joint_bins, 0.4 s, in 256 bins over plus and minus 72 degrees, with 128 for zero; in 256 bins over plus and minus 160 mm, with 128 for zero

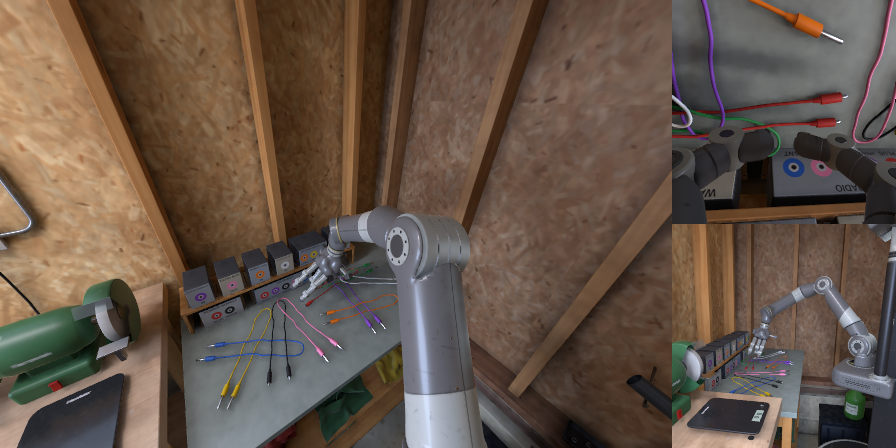R joints 9 34 21 89 -15 56 -128, 695 118 90, 14 22 -97, -52 85 11, 16, tips 0 -21 158, 30 125 157, 0 18 160, -30 125 157. Torso joints 642. Base. Camera 31 147 737, 86 -9 -50, -11 -99 0

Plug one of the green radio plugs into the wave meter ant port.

123 146 129 112 128 121 129 26 128 128 128 128 128 128 128 128 128 128 128 128 128 128 128 128
